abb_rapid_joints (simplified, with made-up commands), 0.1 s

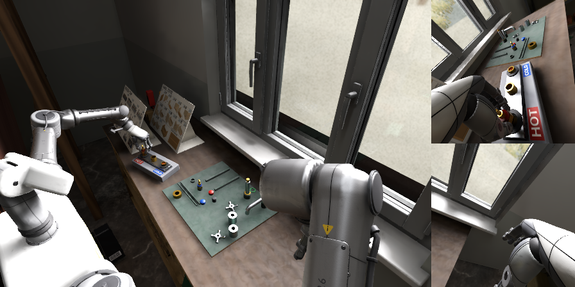R joints 86 109 -46 102 -89 98 -137, 455 -480 1224, 0 1 -100, 88 -48 0, 104, tips 9 -10 133, 25 112 135, 7 113 135, -11 113 131. L joints 66 92 -79 82 138 -56 -68, 582 563 866, 1 1 -100, -56 83 0, 17, tips 16 -32 134, 26 -67 135, 7 -65 135, -11 -46 61. Torso joints 622. Base. Camera 101 -566 1690, 55 61 -57, 71 -70 -5
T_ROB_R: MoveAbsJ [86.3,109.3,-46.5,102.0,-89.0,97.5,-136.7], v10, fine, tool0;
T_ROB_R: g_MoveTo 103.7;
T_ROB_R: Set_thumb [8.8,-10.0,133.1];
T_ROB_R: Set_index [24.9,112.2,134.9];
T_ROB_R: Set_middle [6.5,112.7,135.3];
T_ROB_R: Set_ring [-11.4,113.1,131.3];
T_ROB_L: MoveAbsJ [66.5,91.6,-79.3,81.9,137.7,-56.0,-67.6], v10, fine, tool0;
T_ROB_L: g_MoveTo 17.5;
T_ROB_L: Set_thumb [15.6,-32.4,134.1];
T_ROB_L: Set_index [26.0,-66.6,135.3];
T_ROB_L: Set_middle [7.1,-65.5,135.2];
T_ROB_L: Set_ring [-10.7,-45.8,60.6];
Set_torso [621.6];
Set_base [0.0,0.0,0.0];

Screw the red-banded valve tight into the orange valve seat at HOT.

T_ROB_L: MoveAbsJ [65.9,83.3,-73.8,68.0,138.1,-78.2,-89.7], v600, fine, tool0;
T_ROB_L: g_MoveTo 2.8;
T_ROB_L: Set_thumb [16.1,-41.0,131.5];
T_ROB_L: Set_index [24.8,-60.4,133.9];
T_ROB_L: Set_middle [6.8,-60.7,132.9];
T_ROB_L: Set_ring [-10.7,-46.1,60.2];
